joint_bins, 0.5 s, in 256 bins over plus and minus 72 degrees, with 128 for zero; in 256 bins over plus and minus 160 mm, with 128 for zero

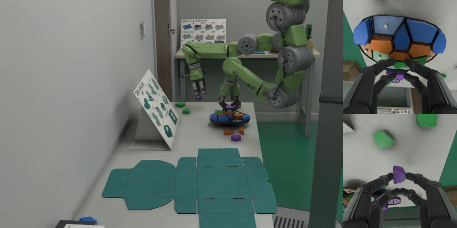R joints -2 18 51 21 132 128 -145, 552 -194 93, -23 -4 -97, 18 -98 0, 22, tips 18 -19 146, 18 19 146, -18 6 142, -18 -6 142. L joints -32 -20 26 106 158 111 19, 363 -54 90, 14 -38 -91, 94 35 0, 18, tips 19 17 147, 18 -17 147, -18 -17 147, -18 17 147. Torso joints 760. Base. Camera -133 1894 769, 36 -87 -34, -93 -37 -3

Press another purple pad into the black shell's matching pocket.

128 113 143 131 124 133 122 16 128 128 128 128 128 128 128 128 128 128 128 128 126 128 135 125 114 146 117 61 128 133 127 128 123 128 128 123 128 128 134 128 128 128 128 128
